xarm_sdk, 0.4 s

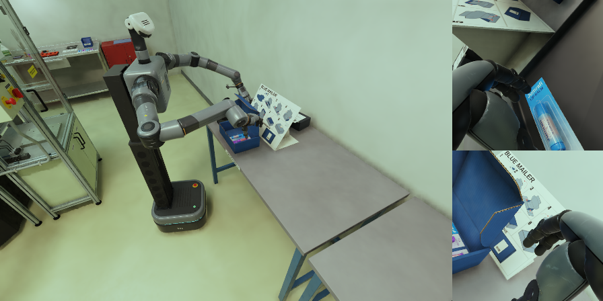R 577 -304 1124, 17 20 -96, 63 73 27, 75, tips 16 1 124, 28 92 125, 6 93 125, -17 93 121. L 650 348 935, 22 8 -97, -35 94 0, 88, tips 17 5 124, 28 -99 125, 6 -99 125, -17 -99 121. Base. Camera 403 -1184 1737, 3 77 -64, 100 -9 -5
right.set_servo_cartesian([577.3, -304.4, 1124.3, 164.4, 0.0, 139.5])
right.set_gripper_position(667)
right.move_thumb(16.3, 0.7, 123.7)
right.move_index(27.7, 92.3, 124.6)
right.move_middle(5.6, 92.8, 124.6)
right.move_ring(-16.7, 92.8, 121.4)
left.set_servo_cartesian([650.5, 348.2, 934.9, -180.0, 13.4, -159.5])
left.set_gripper_position(777)
left.move_thumb(17.0, 5.4, 123.5)
left.move_index(28.4, -98.9, 124.7)
left.move_middle(5.6, -98.8, 124.8)
left.move_ring(-17.3, -99.1, 121.3)
base.move(0.0, 0.0, 0.0)

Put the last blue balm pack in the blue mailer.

right.set_servo_cartesian([577.0, -304.4, 1124.6, 164.4, 0.0, 139.5])
right.set_gripper_position(665)
right.move_thumb(16.5, 0.7, 123.7)
right.move_index(27.4, 91.8, 124.3)
right.move_middle(5.6, 93.0, 124.6)
right.move_ring(-16.4, 93.1, 121.3)
left.set_servo_cartesian([651.2, 345.3, 906.1, -180.0, 13.6, -159.4])
left.set_gripper_position(775)
left.move_thumb(17.1, 5.4, 123.6)
left.move_index(28.3, -98.9, 124.7)
left.move_middle(5.6, -99.5, 124.7)
left.move_ring(-17.1, -99.3, 121.3)
